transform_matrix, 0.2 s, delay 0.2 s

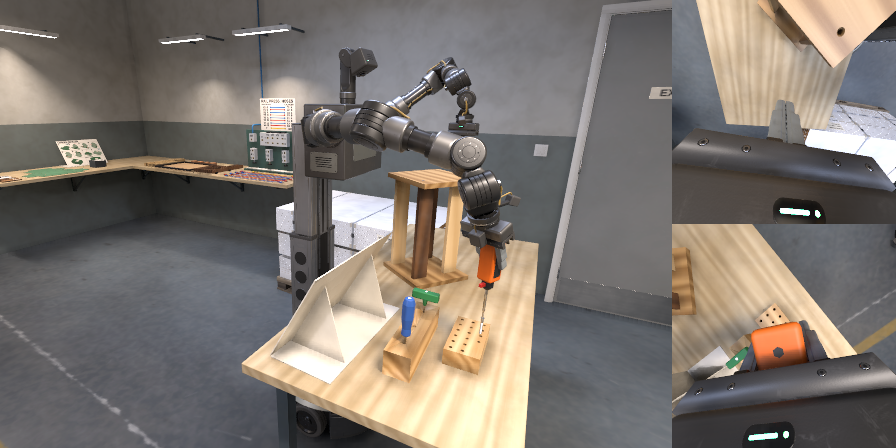R 679 -429 278, 21 38 -90, 88 -47 0, 42. L 455 233 460, 0 -1 -100, -99 15 0, 0. Base. Camera 745 -1358 636, -46 84 -30, 88 48 1
right matrix: 0.419 0.884 0.206 0.679 0.796 -0.467 0.385 -0.429 0.436 0.003 -0.900 0.278; gripper: 0.042
left matrix: -0.154 -0.988 -0.001 0.455 -0.988 0.154 -0.006 0.233 0.006 0.000 -1.000 0.460; gripper: 0.000
base: 0.000 0.000 0.000

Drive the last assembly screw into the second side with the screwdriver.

right matrix: 0.419 0.884 0.207 0.679 0.796 -0.467 0.384 -0.429 0.436 0.004 -0.900 0.280; gripper: 0.032
left matrix: -0.011 -1.000 0.004 0.444 -1.000 0.011 -0.004 0.296 0.004 -0.004 -1.000 0.434; gripper: 0.005
